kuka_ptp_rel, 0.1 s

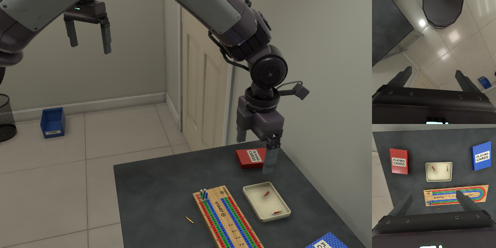R joints -30 134 -21 87 -31 39 -22, 417 -590 157, 0 0 -100, -70 -71 0, 110. L joints 140 -13 -137 79 -35 58 -170, 507 -70 291, 0 0 -100, 0 100 0, 110. Torso joints 755. Camera -155 -700 607, 75 37 -55, 44 -90 1

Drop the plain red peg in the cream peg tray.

END
